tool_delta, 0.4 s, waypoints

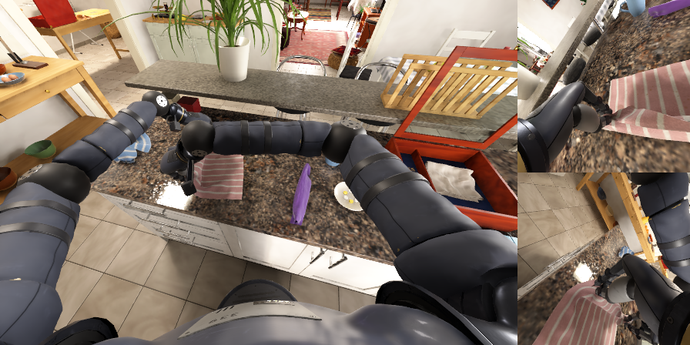R -226 429 323, 0 95 30, -100 0 1, 0, tips 15 37 125, 25 49 125, 7 50 127, -10 43 56, -22 42 51. L -207 470 543, 4 100 7, -85 7 -52, 0, tips 14 -36 125, 23 -47 125, 7 -49 126, -10 -43 56, -22 -42 51. Base. Head -6 52. Camera 546, 0 78 62, 100 0 0

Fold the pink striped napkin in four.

R501476498500500500500t501515495i497493497m499492496r500500500l501499501 L505490505500500500501t502483494i499505498m499508496r500500500l501501501 B500500500 E502500
